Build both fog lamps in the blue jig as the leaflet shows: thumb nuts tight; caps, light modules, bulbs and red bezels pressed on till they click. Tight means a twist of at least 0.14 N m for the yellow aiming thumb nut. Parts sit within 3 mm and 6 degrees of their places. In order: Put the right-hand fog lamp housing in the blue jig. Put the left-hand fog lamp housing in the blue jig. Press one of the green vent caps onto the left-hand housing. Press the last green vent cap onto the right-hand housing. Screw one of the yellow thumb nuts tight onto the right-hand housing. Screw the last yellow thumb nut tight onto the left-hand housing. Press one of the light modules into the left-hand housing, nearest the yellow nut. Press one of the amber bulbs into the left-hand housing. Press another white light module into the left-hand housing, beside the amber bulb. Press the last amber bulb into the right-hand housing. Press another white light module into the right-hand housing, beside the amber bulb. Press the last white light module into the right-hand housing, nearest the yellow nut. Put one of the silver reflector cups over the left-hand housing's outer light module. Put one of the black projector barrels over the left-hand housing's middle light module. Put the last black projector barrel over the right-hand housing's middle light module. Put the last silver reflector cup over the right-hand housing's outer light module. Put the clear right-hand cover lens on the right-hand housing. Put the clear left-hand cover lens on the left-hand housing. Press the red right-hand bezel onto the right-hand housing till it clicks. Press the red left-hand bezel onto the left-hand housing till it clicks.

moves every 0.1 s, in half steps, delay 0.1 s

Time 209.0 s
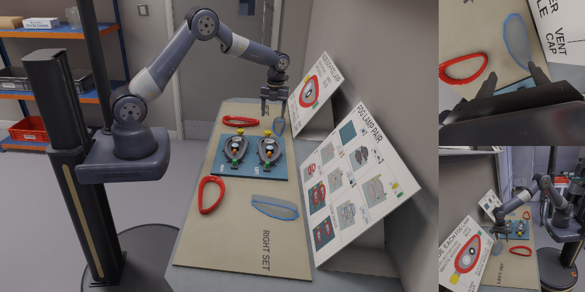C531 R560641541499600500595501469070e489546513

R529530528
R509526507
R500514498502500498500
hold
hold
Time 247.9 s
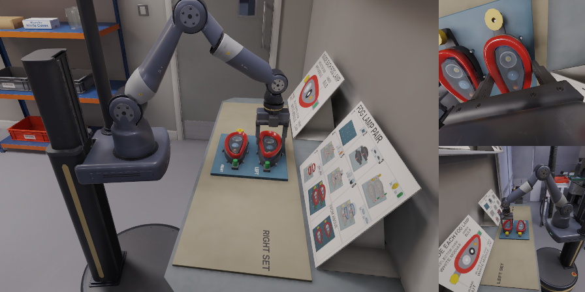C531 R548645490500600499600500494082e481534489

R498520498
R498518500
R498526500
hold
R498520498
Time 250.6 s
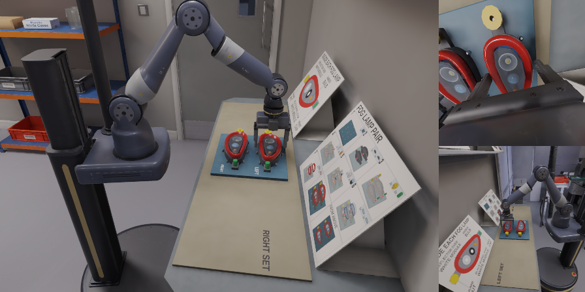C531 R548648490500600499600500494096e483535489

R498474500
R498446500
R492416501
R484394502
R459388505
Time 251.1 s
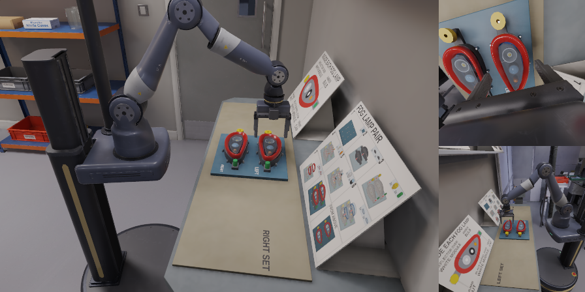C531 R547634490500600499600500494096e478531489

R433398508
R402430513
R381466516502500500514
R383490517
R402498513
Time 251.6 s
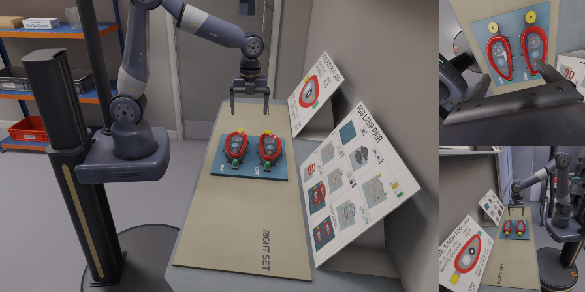C531 R524615493501600500600499494106e452518489

R430500510
R459500505
R480502502
hold
hold
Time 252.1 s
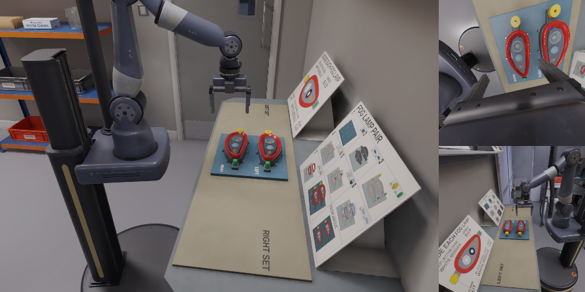C531 R510615495501600500600499494110e437514488

hold
hold
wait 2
R502500500
hold
hold
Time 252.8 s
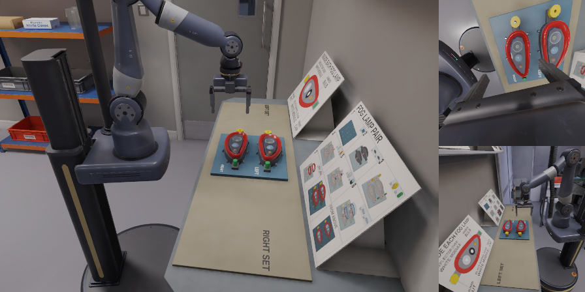C531 R511616495500600500600500494110e438514489

hold
hold
hold
hold
hold
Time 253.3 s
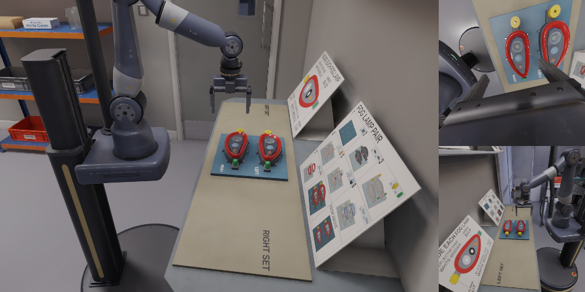C531 R511616495500600500600500494110e438514489

hold
hold
hold
hold
hold
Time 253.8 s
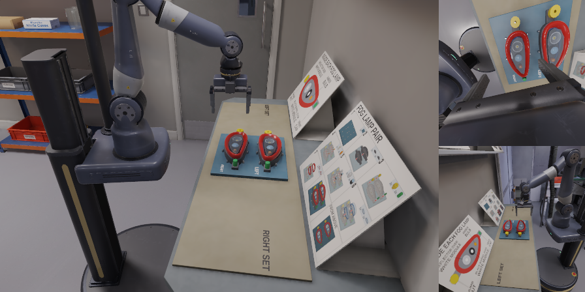C531 R511616495500600500600500494110e438514489

done
